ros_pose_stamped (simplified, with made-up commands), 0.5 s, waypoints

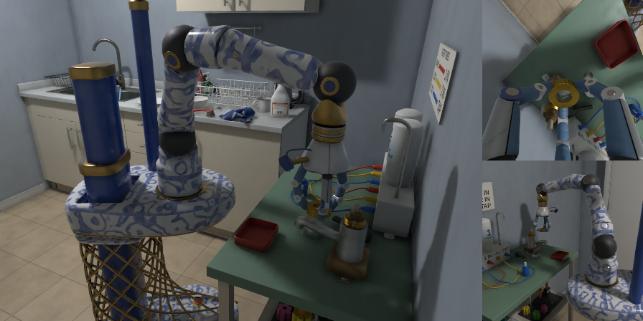R 414 -349 153, 0 0 -100, 7 100 0, 40, tips 0 -26 144, 25 15 146, -25 15 145. Base. Camera 259 -934 501, -1 92 -39, 100 1 1
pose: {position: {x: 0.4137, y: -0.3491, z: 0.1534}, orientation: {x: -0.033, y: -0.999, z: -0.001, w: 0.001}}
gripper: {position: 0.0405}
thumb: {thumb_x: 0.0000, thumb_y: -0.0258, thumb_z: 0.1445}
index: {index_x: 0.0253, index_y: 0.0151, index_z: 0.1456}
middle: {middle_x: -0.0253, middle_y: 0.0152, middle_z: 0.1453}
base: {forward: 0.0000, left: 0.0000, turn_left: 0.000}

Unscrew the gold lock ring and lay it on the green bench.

pose: {position: {x: 0.3678, y: -0.3560, z: 0.0741}, orientation: {x: -0.219, y: -0.976, z: -0.001, w: 0.000}}
gripper: {position: 0.0255}
thumb: {thumb_x: 0.0000, thumb_y: 0.0133, thumb_z: 0.1179}
index: {index_x: -0.0235, index_y: -0.0130, index_z: 0.0987}
middle: {middle_x: 0.0237, middle_y: -0.0122, middle_z: 0.0999}
base: {forward: 0.0001, left: -0.0002, turn_left: 0.000}
